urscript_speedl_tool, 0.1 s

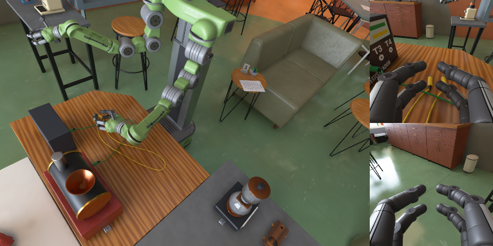R -712 750 1094, -93 38 4, 4 0 100, 15, tips 18 -15 147, 18 15 146, -18 16 146, -18 -16 146. L -265 857 674, -77 31 56, 59 0 81, 15, tips 18 16 146, 18 -16 147, -18 -16 147, -18 16 147. Base. Camera 942, 15 77 62, 98 -19 0

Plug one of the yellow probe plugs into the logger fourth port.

speedl(in_tool([0.000, 0.000, 0.000, 0.00, 0.00, 0.00]), a=5) # right
rq_move(225) # right
set_thumb([0.000, 0.000, 0.000]) # right
set_index([0.000, 0.000, 0.000]) # right
set_middle([0.000, 0.000, 0.000]) # right
set_ring([0.000, 0.000, 0.000]) # right
speedl(in_tool([-0.025, 0.002, 0.007, 0.00, 0.00, 0.00]), a=5) # left
rq_move(223) # left
set_thumb([0.000, 0.000, 0.000]) # left
set_index([0.000, 0.000, 0.000]) # left
set_middle([0.000, 0.000, 0.000]) # left
set_ring([0.000, 0.000, 0.000]) # left
set_base([0.000, 0.000, 0.00])
